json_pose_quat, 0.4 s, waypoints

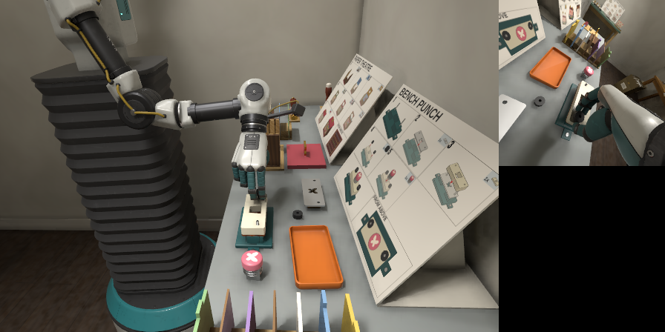R 436 -391 69, 1 1 -100, -18 -98 -1, 22, tips 15 28 125, 24 65 126, 6 65 126, -10 41 66, -22 39 59. Base. Camera 439 -998 460, -3 88 -47, 100 0 -7
{"arm": {"position": [0.436, -0.391, 0.069], "rotation": [0.005, -0.996, 0.093, -0.004], "gripper": 0.022, "thumb": [0.015, 0.028, 0.125], "index": [0.024, 0.065, 0.126], "middle": [0.006, 0.065, 0.126], "ring": [-0.010, 0.041, 0.066], "little": [-0.022, 0.039, 0.059]}, "base": [0.000, 0.000, 0.000]}

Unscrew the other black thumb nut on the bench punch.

{"arm": {"position": [0.438, -0.390, 0.070], "rotation": [0.002, -0.959, 0.285, 0.002], "gripper": 0.003, "thumb": [0.016, 0.038, 0.122], "index": [0.023, 0.058, 0.124], "middle": [0.006, 0.059, 0.123], "ring": [-0.010, 0.041, 0.064], "little": [-0.021, 0.039, 0.057]}}
